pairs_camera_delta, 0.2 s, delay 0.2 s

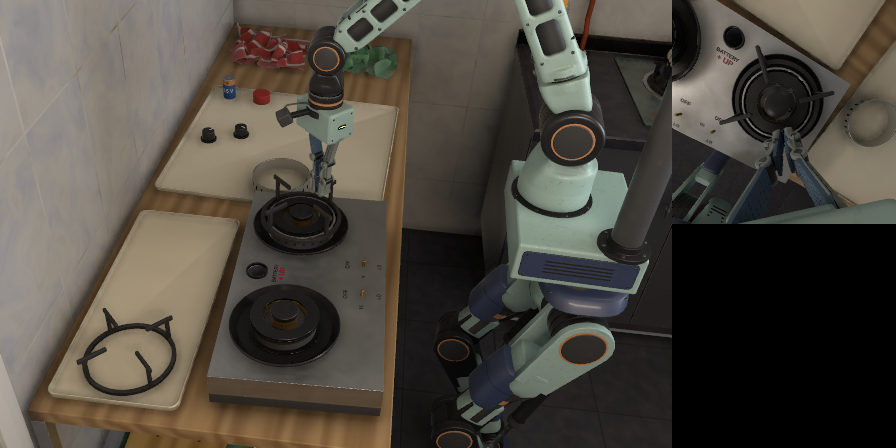R -29 -78 1403, -6 78 62, -66 -50 57, 5. Base. Camera 1785, 5 -78 -62

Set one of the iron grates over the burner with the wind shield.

position x=+0 y=+7 z=+6 rotation rx=-0.2 ry=-0.2 rz=+0.2 grip=-5
